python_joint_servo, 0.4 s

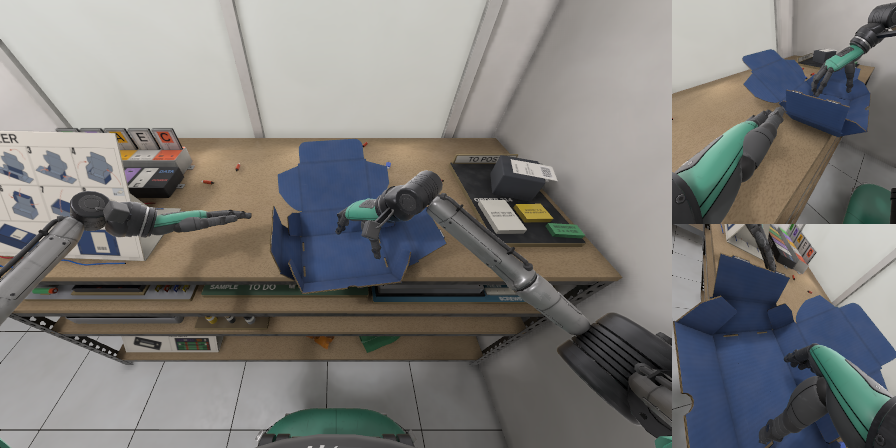R joints 39 31 -43 106 47 -72 0, 488 -51 881, -2 -1 -100, 68 73 -2, 96, tips 15 -11 123, 21 104 125, 3 105 126, -12 107 121, -28 104 103. L joints 14 53 -9 95 99 -71 -18, 446 257 896, -28 -50 -82, -84 54 -4, 30, tips 56 -104 74, 27 -143 97, 4 -153 101, -18 -147 96, -40 -123 85. Torso joints 280. Base. Head 0 42. Camera 121 0 1335, 68 0 -73, 0 -100 0
right.servo_j([0.680, 0.543, -0.745, 1.842, 0.821, -1.257, 0.005])
right.gripper.move(0.096)
right.move_thumb(0.015, -0.011, 0.123)
right.move_index(0.021, 0.104, 0.125)
right.move_middle(0.003, 0.105, 0.126)
right.move_ring(-0.012, 0.107, 0.121)
right.move_little(-0.028, 0.104, 0.103)
left.servo_j([0.250, 0.926, -0.150, 1.666, 1.726, -1.233, -0.308])
left.gripper.move(0.030)
left.move_thumb(0.056, -0.104, 0.074)
left.move_index(0.027, -0.143, 0.097)
left.move_middle(0.004, -0.153, 0.101)
left.move_ring(-0.018, -0.147, 0.096)
left.move_little(-0.040, -0.123, 0.085)
torso.move(0.280)
base.move(0.000, 0.000, 0.000)
head.move(0.001, 0.734)

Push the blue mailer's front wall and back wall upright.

right.servo_j([0.664, 0.453, -0.773, 1.959, 0.566, -1.431, 0.428])
right.move_thumb(0.015, -0.012, 0.123)
right.move_index(0.021, 0.106, 0.124)
right.move_middle(0.004, 0.106, 0.125)
right.move_ring(-0.013, 0.108, 0.121)
right.move_little(-0.028, 0.105, 0.102)
left.servo_j([0.332, 0.786, -0.196, 1.511, 1.718, -1.142, -0.181])
left.move_thumb(0.056, -0.103, 0.075)
left.move_middle(0.004, -0.154, 0.101)
